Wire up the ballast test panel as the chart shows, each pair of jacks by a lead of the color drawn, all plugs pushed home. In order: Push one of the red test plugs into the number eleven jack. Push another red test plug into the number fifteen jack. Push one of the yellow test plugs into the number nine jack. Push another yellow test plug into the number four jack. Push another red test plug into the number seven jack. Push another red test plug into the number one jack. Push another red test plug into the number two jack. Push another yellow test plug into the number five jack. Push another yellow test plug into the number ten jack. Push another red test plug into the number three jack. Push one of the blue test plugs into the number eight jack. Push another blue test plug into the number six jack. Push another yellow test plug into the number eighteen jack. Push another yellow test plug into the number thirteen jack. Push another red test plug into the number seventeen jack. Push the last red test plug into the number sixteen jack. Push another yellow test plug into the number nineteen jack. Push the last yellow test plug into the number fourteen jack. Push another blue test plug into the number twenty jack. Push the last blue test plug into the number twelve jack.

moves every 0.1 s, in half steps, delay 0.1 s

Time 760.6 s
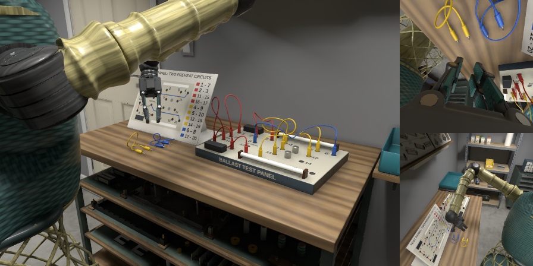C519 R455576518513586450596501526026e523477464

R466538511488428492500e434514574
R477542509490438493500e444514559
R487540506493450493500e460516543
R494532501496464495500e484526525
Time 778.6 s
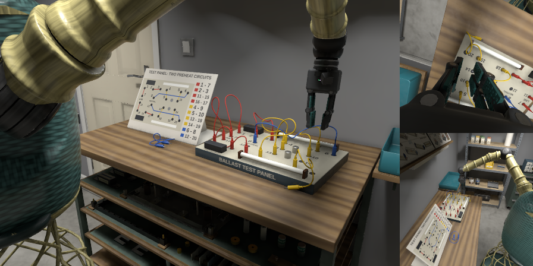C519 R584563455495599490413500549026e531453368

R490514425521432495500e493540362
R488518427520432497500e493558362
R488524427521432502500
R490538436519432505500
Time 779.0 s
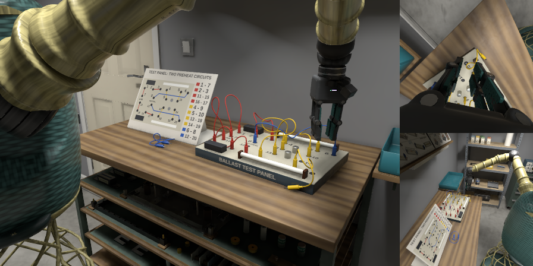C519 R582566439500600505400500499026e530461337

R492552448519436505500
R493554467517444507500
R493548484512454507500e510558474
R495536496509468505500e512542492
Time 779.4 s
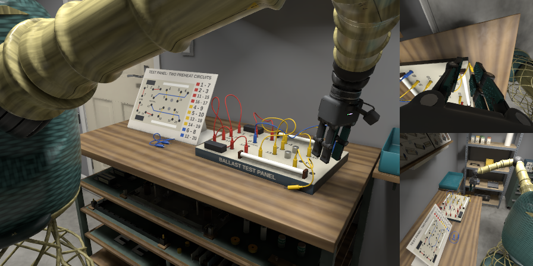C519 R580576427491598518411500453026e530478319

R496526499505480504500
R498512499
hold
R499498502500500500500
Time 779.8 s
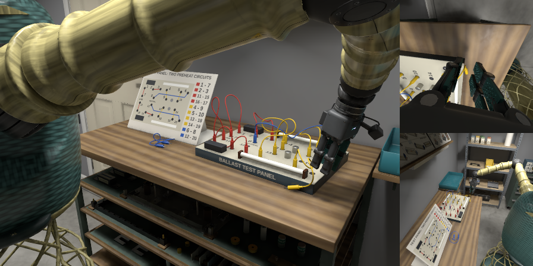C519 R580582426484597520421500439026e531484317

R499498504
hold
hold
hold
R497510503
